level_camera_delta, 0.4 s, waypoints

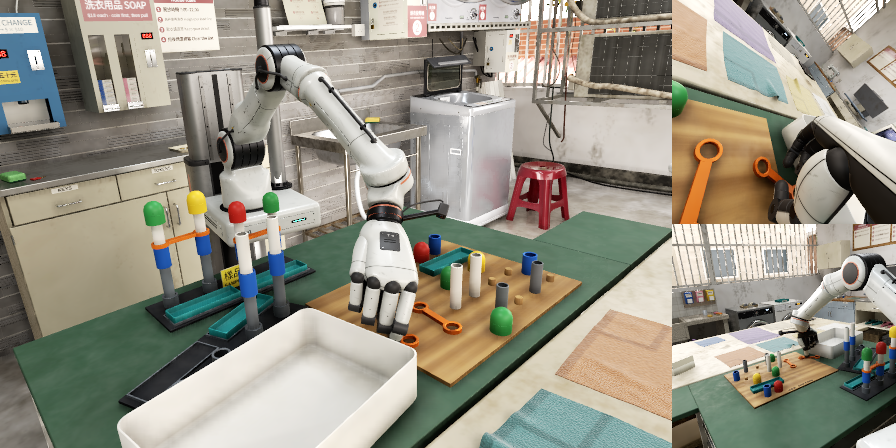R 63 470 717, -17 98 -8, 3 -7 -100, 12, tips 24 43 154, 25 90 157, 9 62 105, -14 57 94, -30 55 85. Base. Camera 1317, -2 34 94, 100 6 0

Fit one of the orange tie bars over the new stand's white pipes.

R500523500500500500500t500500500i500500500m500500500r500500500l500500500 B500500500
